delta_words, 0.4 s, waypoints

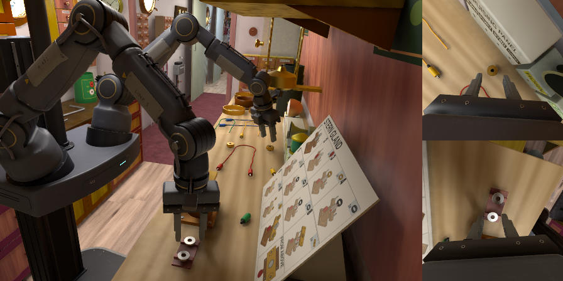R -27 419 483, 0 100 1, -99 0 -13, 39. L 240 389 1012, 28 94 18, 53 0 -85, 45. Base. Camera 453, 2 38 92, 100 -4 0

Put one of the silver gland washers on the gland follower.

R down 10 tipaway 0 close 21 L down 1 away 1 B501500500
